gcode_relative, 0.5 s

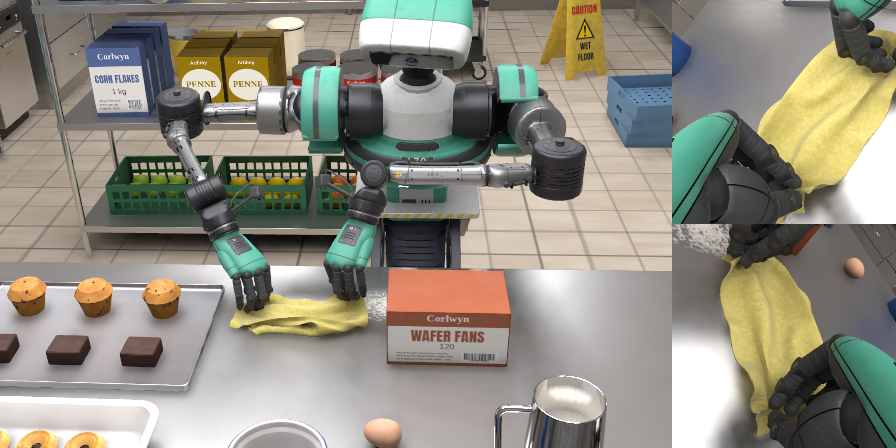R 451 -301 13, 5 3 -100, 70 72 6, 0, tips 16 40 121, 21 54 123, 4 57 123, -12 55 121, -28 57 109. L 455 -134 40, -5 2 -100, -89 44 6, 0, tips 14 -38 125, 20 -52 126, 4 -50 125, -12 -47 122, -28 -49 109. Camera 1702 -12 872, -87 -9 -48, -8 100 -4

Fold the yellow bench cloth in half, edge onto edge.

T1 G91 G1 X0.5 Y-0.5 Z36.8 A0.0 B0.0 C0.0 S0.1
T1 M100 (thumb) -0.1 1.4 0.1
T1 M100 (index) 0.0 -1.3 0.3
T1 M100 (middle) 0.1 -1.1 0.3
T1 M100 (ring) 0.0 -1.7 0.0
